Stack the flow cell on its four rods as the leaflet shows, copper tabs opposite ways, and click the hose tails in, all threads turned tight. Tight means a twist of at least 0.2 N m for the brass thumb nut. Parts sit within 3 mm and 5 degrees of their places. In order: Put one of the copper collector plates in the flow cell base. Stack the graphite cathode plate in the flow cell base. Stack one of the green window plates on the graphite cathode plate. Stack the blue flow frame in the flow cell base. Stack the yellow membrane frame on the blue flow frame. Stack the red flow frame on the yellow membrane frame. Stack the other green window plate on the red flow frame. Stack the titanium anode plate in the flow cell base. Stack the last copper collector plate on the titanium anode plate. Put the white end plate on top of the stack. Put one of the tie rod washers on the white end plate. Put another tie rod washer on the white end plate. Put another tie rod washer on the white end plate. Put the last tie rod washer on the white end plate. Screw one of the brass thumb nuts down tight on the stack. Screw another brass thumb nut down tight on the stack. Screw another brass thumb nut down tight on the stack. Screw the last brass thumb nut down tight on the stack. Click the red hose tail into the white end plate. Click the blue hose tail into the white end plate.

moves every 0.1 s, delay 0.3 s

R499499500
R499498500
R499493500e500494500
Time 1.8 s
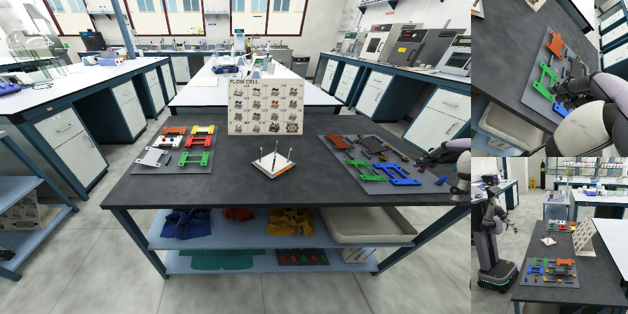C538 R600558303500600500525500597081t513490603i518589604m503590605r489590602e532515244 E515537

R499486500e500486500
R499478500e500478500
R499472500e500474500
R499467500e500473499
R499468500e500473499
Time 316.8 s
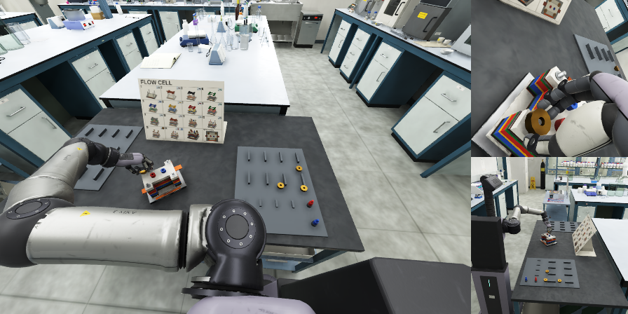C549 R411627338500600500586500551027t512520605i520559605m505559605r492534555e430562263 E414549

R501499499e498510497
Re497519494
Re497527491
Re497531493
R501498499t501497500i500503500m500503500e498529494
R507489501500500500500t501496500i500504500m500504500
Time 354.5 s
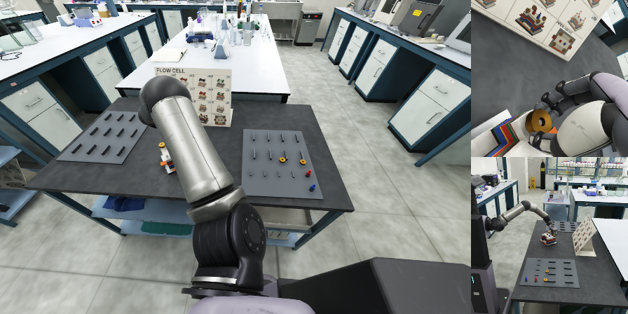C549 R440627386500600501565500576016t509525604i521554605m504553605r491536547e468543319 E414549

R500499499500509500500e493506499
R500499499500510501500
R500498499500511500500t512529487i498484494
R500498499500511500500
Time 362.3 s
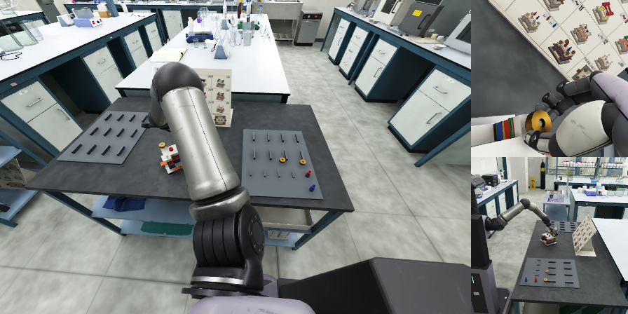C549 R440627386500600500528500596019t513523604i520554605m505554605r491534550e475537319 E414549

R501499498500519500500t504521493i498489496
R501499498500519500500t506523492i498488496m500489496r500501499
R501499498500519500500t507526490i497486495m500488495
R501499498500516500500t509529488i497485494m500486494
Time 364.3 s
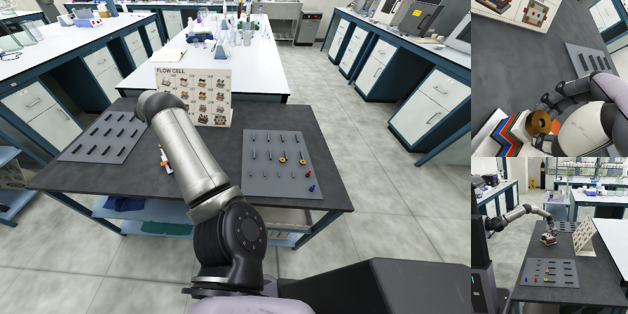C549 R440627386500600500588500547015t505525603i521552605m506553605r491536547e463552321 E414549

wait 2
Rt516524491i497487495m499489495
Rt508509498i498495498m499496498
Rt500499500i500501500m500501500
Rt500498500i500502500m500502500
R500498498t501496500i500503500m500503500
Rt502496500i500504500m500503500
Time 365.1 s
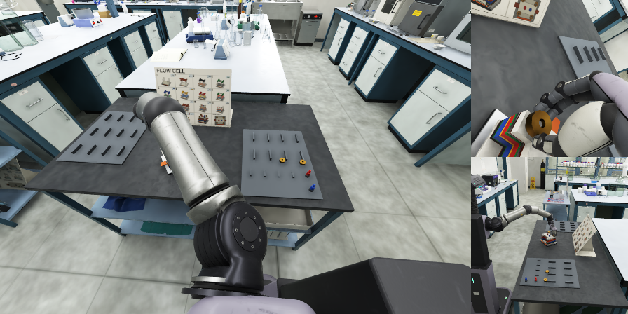C549 R439627386500600501591499541016t504525603i521552605m506554605r491536547e462554321 E414549

Rt505495501i499505500m500504500r500499503
Rt506497501i499504500r500499504
Rt506499501m499501500r500499504
Rt505500501r500499505
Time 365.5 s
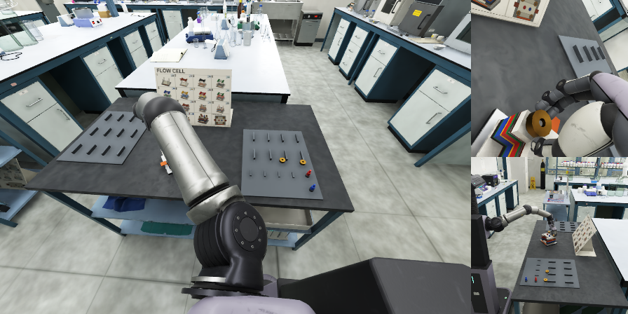C549 R439627386500600501591499541024t504521603i521556605m506558605r491536547e462554321 E414549

Rr500499504
Rt502501500r500499504
Rt501501500
hold
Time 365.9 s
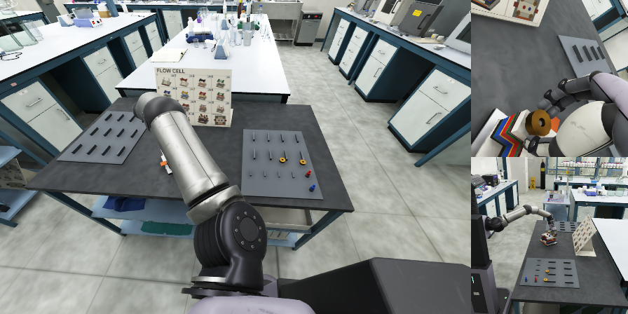C549 R439627386500600501591499540028t511519604i520559605m505560605r491535552e462554321 E414549

hold
R500492499
R500486499
R500482499500501500500
R500483499
R501488499
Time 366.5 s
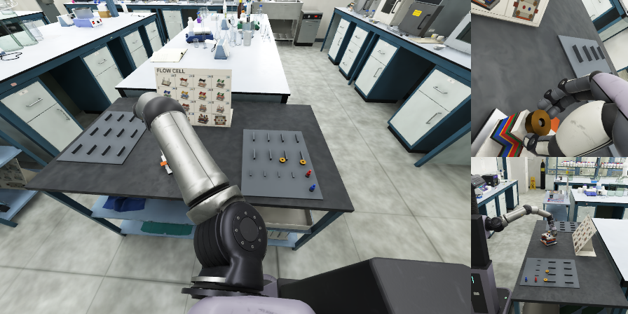C549 R439627386500600501591499540027t512520604i520559605m505560605r491534555e462554321 E414549

hold
hold
hold
hold
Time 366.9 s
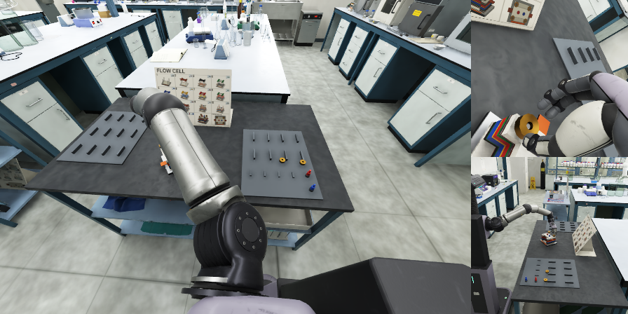C549 R439621386500600501592499540027t512520604i520559605m505560605r491534555e463552320 E414549

R500499499499499500500
R499499499499496500500e498500499
R498501499498492499500e497499497
R497501498497487498500
R496502498496482496500
R496503498494476495500e498494496
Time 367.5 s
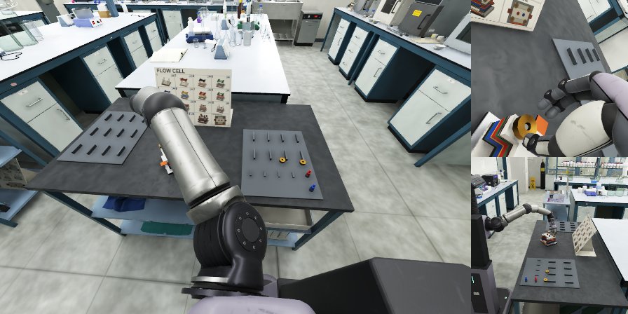C549 R439621386501600500591500541027t512520604i520559605m505560605r491534555e463551320 E414549

R495504498493471493500e498493495
R495504498492466492500e498491495
R496504498492461489500e498489494
R499504501492455487500e499487493
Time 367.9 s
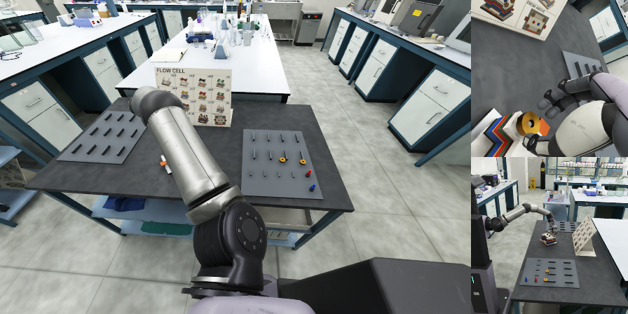C549 R438622386505600496582498557027t512520604i520559605m505560605r491534555e462550319 E414549

R504503508494451484500e500486492
R512499520499451483500e502486493
R522494532505455484500e505486495
R532489540510460487500e507487497
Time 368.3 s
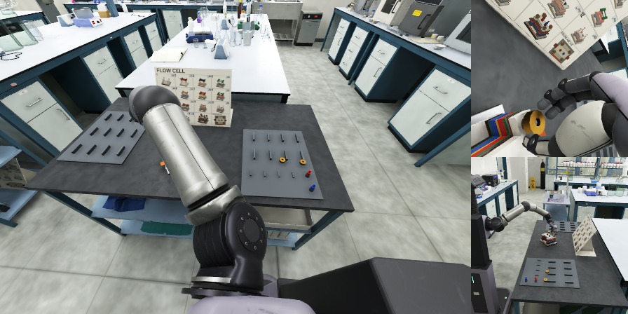C549 R437624385519598492550497587027t512520604i520559605m505560605r491534555e462546317 E414549

R542489542510464490500e509488498
R547487536507467492500e510488498
R554487526502470493500
R563487519498477497500e513490501
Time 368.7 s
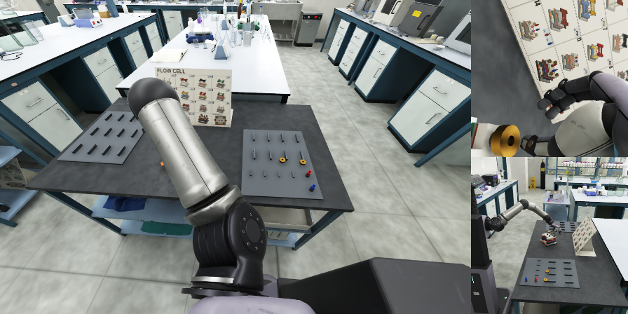C549 R444622396538592510498490599029t513518605i520559605m505559605r491534555e463542316 E414549

R573485515495489506500e513493503
R578481513494504514500e513497506
R577478510493517520500e514500508
R575477505493525521500e513502509
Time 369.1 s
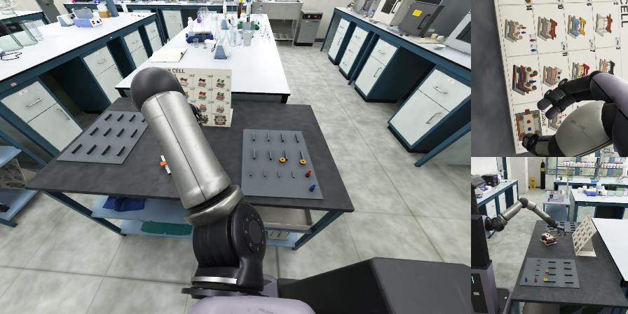C549 R461618407538588528462487592028t513519604i520559605m505559605r491534555e467537315 E414549

R574476500492530520500e512504509
R574474494491533518500e511504508
R574473487491536516500e511504508
R573472481491539514500e510503507
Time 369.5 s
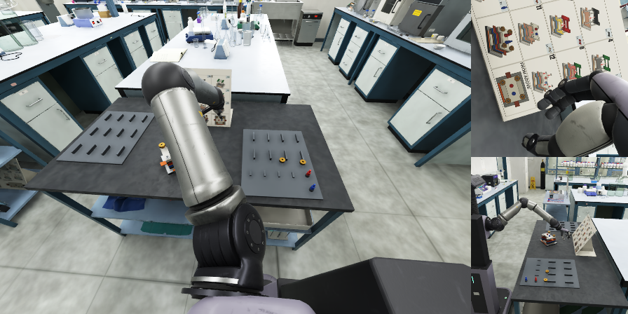C549 R486612411523596518475488596028t513519604i520559605m505559605r491534555e472536317 E414549

R571470476491542512500e510503507
R569468472492544510500e509503506
R566467469494545507500e509503506
R562466466495545504500e508503505
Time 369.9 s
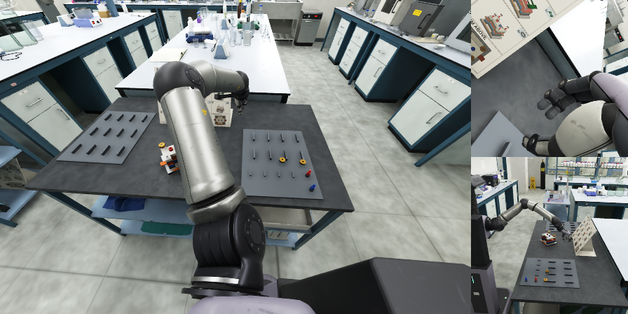C549 R510604407507600502516497599028t513519604i520559605m505559605r491534555e475537319 E414549

R557466465497545502500e508503505
R551465464498544500500e507503504
R545466464499542498500e507503504
R540467465500540496500e506503503
